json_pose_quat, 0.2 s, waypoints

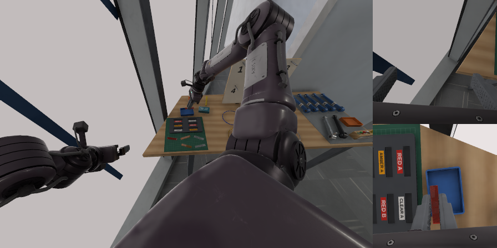R 495 -519 72, 23 25 -94, 74 -67 0, 11. L 472 -39 185, 52 -34 -78, -61 -79 -6, 110. Camera 107 -60 607, 43 -48 -76, -74 -67 0
{"right": {"position": [0.495, -0.519, 0.072], "rotation": [0.068, -0.901, -0.400, -0.157], "gripper": 0.011}, "left": {"position": [0.472, -0.039, 0.185], "rotation": [0.079, 0.889, -0.315, 0.323], "gripper": 0.110}}

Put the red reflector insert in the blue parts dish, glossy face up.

{"right": {"position": [0.495, -0.519, 0.071], "rotation": [0.068, -0.901, -0.400, -0.156], "gripper": 0.001}, "left": {"position": [0.473, -0.039, 0.183]}}
